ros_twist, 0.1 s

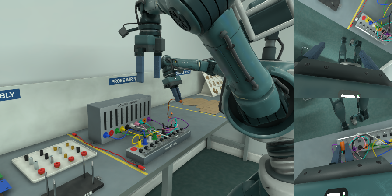R 390 -224 213, -43 10 -90, 25 97 -1, 12. L 362 206 377, 0 0 -100, 0 -100 0, 110. Base. Camera 95 779 450, 42 -88 -22, -90 -43 1

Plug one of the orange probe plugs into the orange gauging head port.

right_twist: {linear: {x: -0.053, y: 0.192, z: -0.140}, angular: {x: 0.00, y: -0.05, z: -0.03}}
right_gripper: {position: 0.000}
left_twist: {linear: {x: 0.000, y: 0.000, z: 0.000}, angular: {x: 0.00, y: 0.00, z: 0.00}}
left_gripper: {position: 0.110}
cmd_vel: {linear: {x: 0.000, y: 0.000}, angular: {z: 0.00}}
